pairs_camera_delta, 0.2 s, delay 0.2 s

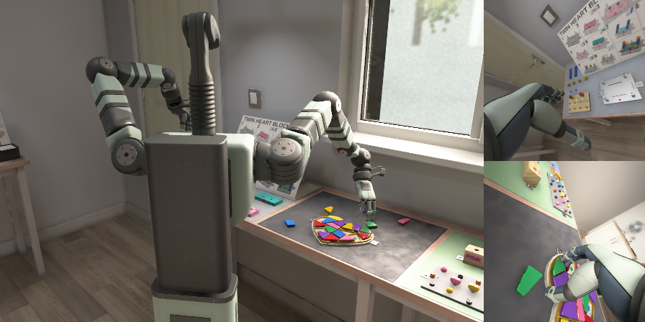R 438 186 1349, 0 95 31, -3 31 -95, 52, tips 13 7 104, 20 71 106, 5 71 106, -8 34 55. L -226 -118 1531, 2 95 31, -16 31 -94, 81, tips 13 10 103, 18 -89 104, 3 -89 105, -11 -90 102. Base. Camera 661, -2 -95 -31

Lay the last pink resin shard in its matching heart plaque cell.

R: position x=+88 y=-4 z=+23 rotation rx=+0.0 ry=-20.0 rz=-7.1 grip=-1 thumb thumb_x=+0 thumb_y=+0 thumb_z=+0 index index_x=-1 index_y=+0 index_z=+0 middle middle_x=+0 middle_y=+0 middle_z=+0 ring ring_x=+0 ring_y=+0 ring_z=+0 | L: position x=+0 y=+0 z=+0 | base forward=+0 left=+0 turn_left=+0.0
